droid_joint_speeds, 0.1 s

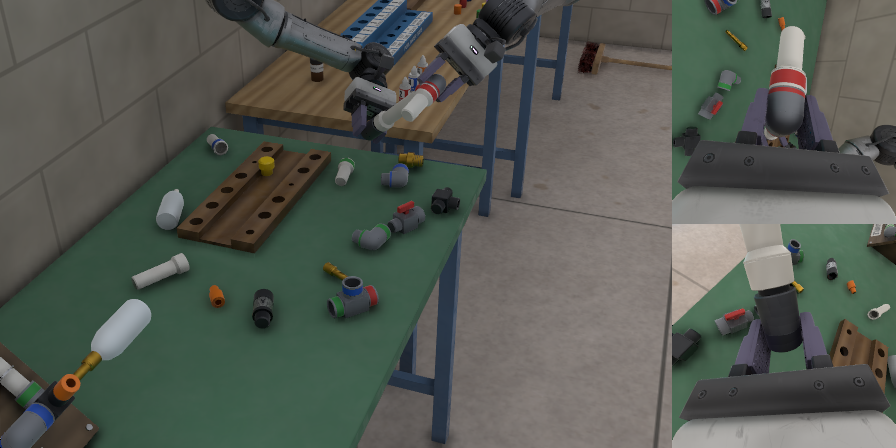R joints 5 39 -83 100 -50 -93 93, 266 -255 1000, 80 -44 -41, -23 -86 46, 35. L joints 39 -1 -69 73 68 -44 18, 443 -223 1152, -2 -81 -58, -52 -49 70, 34. Torso joints 702. Base. Camera 1594 -946 1730, -77 35 -53, 43 90 -3

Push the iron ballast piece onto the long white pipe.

[0.03, 0.01, 0.03, 0.05, 0.03, 0.01, -0.06, 1.00, -0.05, 0.00, -0.03, 0.02, -0.06, 0.04, 0.02, 1.00, 0.000, 0.000, 0.000, 0.00]
